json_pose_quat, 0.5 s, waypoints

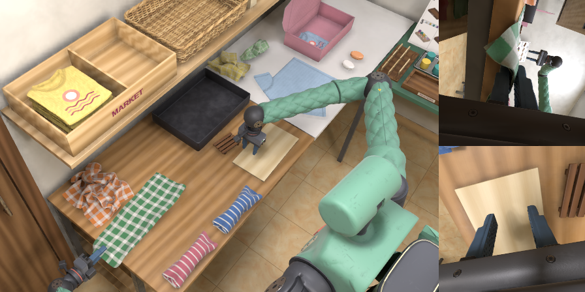R 639 -287 917, 0 0 -100, 100 9 0, 43. L 770 414 811, 10 -99 -10, 1 -10 99, 8. Base. Camera -25 700 2474, 39 -46 -80, -73 -68 4
{"right": {"position": [0.639, -0.287, 0.917], "rotation": [0.000, -0.673, -0.740, -0.002], "gripper": 0.043}, "left": {"position": [0.770, 0.414, 0.811], "rotation": [0.668, 0.742, 0.040, 0.034], "gripper": 0.008}, "base": [0.000, 0.000, 0.000]}

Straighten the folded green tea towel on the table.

{"right": {"rotation": [0.001, -0.673, -0.740, -0.003]}, "left": {"position": [0.770, 0.415, 0.802], "rotation": [0.669, 0.742, 0.039, 0.035], "gripper": 0.003}}
